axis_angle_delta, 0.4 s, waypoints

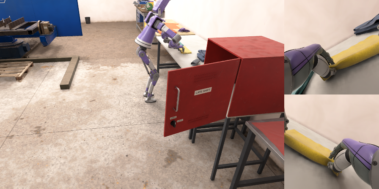R 447 -101 825, 52 14 -84, 85 0 53, 5, tips 16 40 122, 21 60 125, 4 59 125, -13 55 122. L 453 102 827, 53 -14 -83, -84 1 -54, 7, tips 16 -37 123, 21 -59 125, 4 -59 125, -13 -56 122. Base. Camera -550 -2869 1742, 13 86 -50, 99 -15 0

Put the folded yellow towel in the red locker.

right position: 0.6 0.0 3.0; rotation: 0.04 -1.00 -0.06 6.5; gripper: 0.0; thumb: 0.1 1.4 -0.6; index: -0.1 -1.2 -0.4; middle: 0.1 -0.5 -0.2; ring: 0.0 -0.1 0.0
left position: 0.5 -0.1 2.9; rotation: -0.01 -1.00 0.05 6.3; gripper: 0.0; thumb: 0.0 -0.5 -0.2; index: 0.0 0.4 -0.1; middle: 0.0 0.1 0.0; ring: 0.0 0.0 0.0
